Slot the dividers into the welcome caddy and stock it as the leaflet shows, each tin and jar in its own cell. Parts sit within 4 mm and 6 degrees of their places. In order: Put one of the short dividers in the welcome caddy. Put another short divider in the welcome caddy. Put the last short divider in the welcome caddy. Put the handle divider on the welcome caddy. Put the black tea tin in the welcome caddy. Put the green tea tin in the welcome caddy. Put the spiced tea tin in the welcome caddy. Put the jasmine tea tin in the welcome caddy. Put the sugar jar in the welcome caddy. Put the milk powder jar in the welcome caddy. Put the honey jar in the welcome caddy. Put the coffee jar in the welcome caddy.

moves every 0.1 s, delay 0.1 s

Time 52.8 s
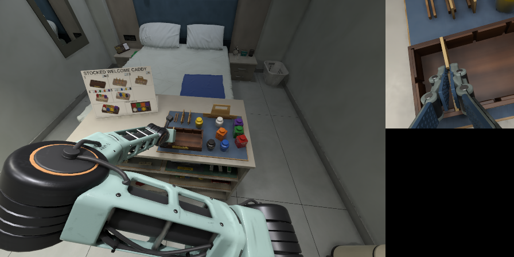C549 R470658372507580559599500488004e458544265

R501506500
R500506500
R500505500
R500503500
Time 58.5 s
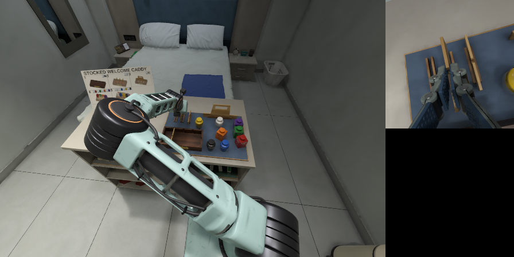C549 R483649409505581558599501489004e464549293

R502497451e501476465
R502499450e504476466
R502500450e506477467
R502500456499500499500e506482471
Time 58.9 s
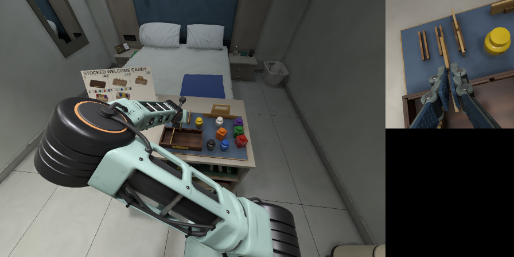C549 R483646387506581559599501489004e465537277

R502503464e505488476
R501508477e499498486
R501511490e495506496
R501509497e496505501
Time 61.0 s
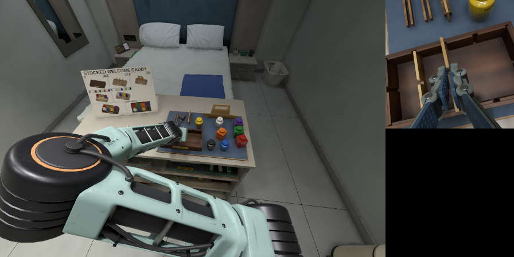C549 R484656371507581558599500488004e459542267

R500505500
R500505500
R500505500
R500506500
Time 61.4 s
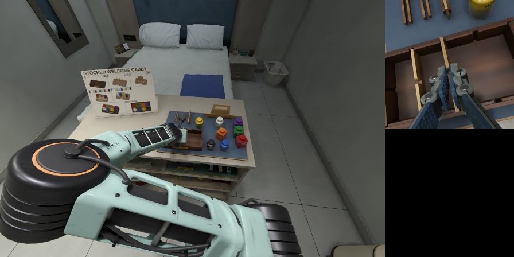C549 R483658371507581558599500488004e457545267

R500506500
R500505499
R500505499
hold
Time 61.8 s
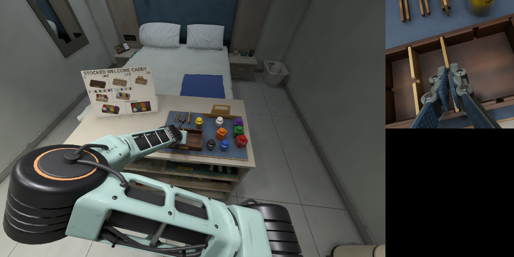C549 R483661371507581558599500488004e456548266

R500501500
hold
hold
R500501500500500500514
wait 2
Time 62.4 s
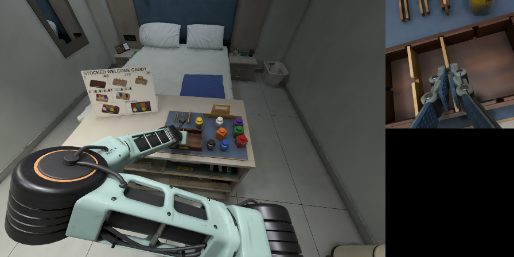C549 R484661371507581558599500488005e455549266

hold
hold
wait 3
R500492500
R501483502500500500510e511479502
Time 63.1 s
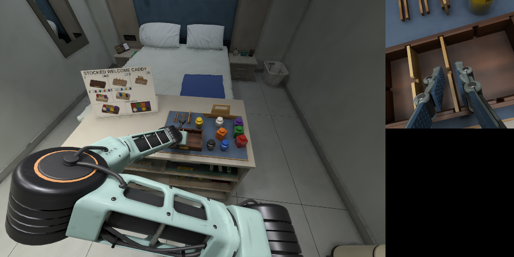C549 R484661371507581558599500488020e455549266

R503476510e518471510
R505475521e523470521
R508482534499500500500e520481532
R510492543
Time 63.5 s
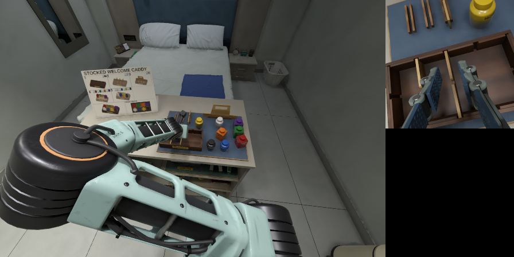C549 R485652375507581558599500488030e462538271

R510496547
R510496547500499501500e505514535
R511496546e504518534
R510496546
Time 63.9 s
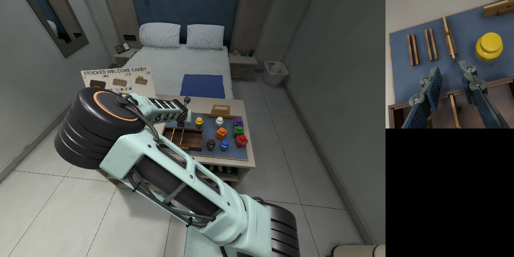C549 R489650395506582557599500489030e466540287

R509497541500500500500
R507500533
R503505520500499501500
R501509509
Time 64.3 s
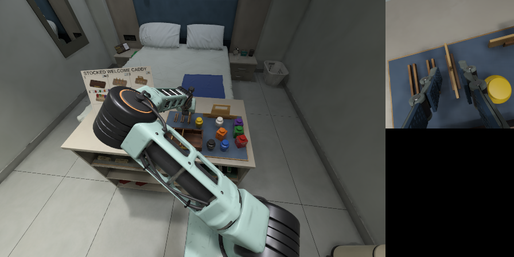C549 R494649413506583556599500489030e468548299

R500506502
hold
hold
R499500500
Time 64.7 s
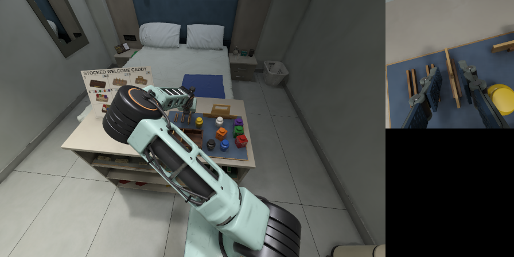C549 R494651415505583556599501490030e469550303

R499502500500500500494
R499509500
R499516500501501499500
R499521500
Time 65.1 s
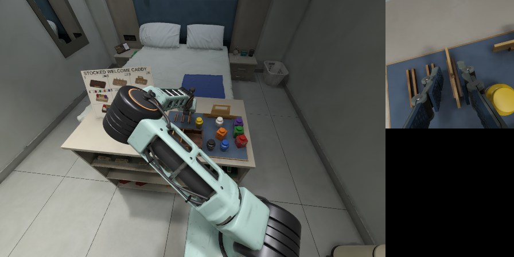C549 R494653415505583556599501490024e469551303

R499521500
R501517500
R501512500
R499506500
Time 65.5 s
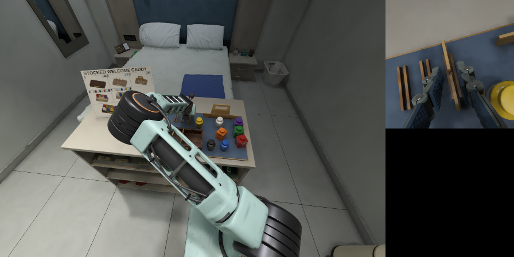C549 R494661415507582557599500489024e469555306

hold
hold
R500500500500500500476
hold
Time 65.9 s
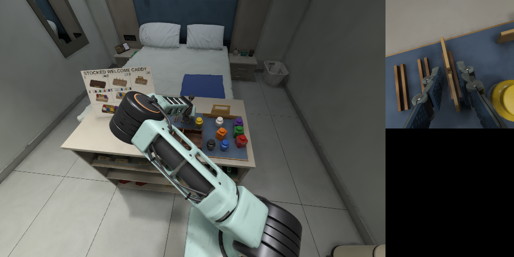C549 R493663415506582557599500489024e469556306

hold
hold
hold
hold
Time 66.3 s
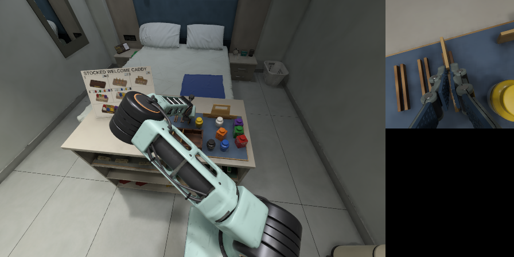C549 R494663415507582557599500489005e469556306

hold
hold
R500491500e499496496
R500481498e498492492
R500470491e499482485
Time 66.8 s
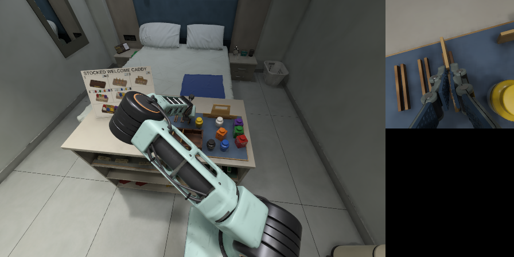C549 R494662415507582557599500489004e469555305

R502465483e499474478
R503471469e501469472
R504485457e503469470
R505494451e504470469
